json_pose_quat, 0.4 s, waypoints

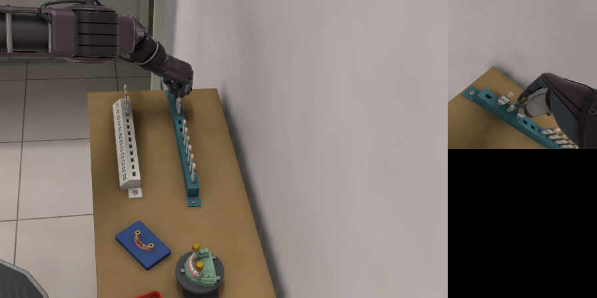R 604 17 69, 10 -3 -99, 96 -25 11, 0, tips 13 34 104, 15 46 106, 5 37 57, -8 34 51, -18 33 46. Base. Camera 215 -922 908, 35 62 -70, 92 -38 12
{"arm": {"position": [0.604, 0.017, 0.069], "rotation": [0.042, 0.790, 0.611, 0.032], "gripper": 0.000, "thumb": [0.013, 0.034, 0.104], "index": [0.015, 0.046, 0.106], "middle": [0.005, 0.037, 0.057], "ring": [-0.008, 0.034, 0.051], "little": [-0.018, 0.033, 0.046]}, "base": [0.000, 0.000, 0.000]}

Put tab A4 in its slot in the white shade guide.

{"arm": {"position": [0.563, 0.013, 0.126], "rotation": [0.042, 0.800, 0.598, 0.032], "thumb": [0.014, 0.042, 0.101], "index": [0.015, 0.036, 0.102], "middle": [0.005, 0.037, 0.054], "ring": [-0.008, 0.033, 0.049], "little": [-0.018, 0.033, 0.044]}}
